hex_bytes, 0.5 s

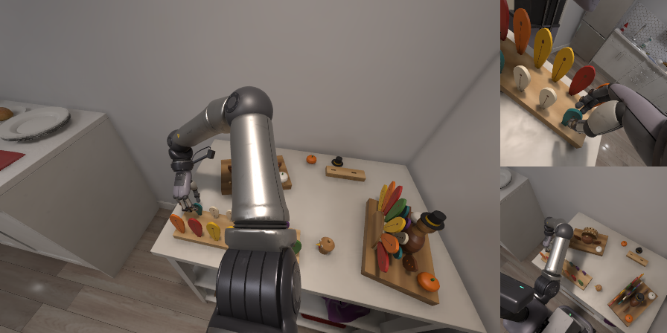R -173 523 354, 25 97 -5, -21 0 -98, 19, tips 13 23 105, 20 55 105, 5 55 106, -9 34 55. Base. Head -78 45. Camera 1455, 0 71 71, 100 0 0

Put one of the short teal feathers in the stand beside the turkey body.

7FC7FE813800800800E8A7FF8618008017B68008007B2800800800800800800800800800
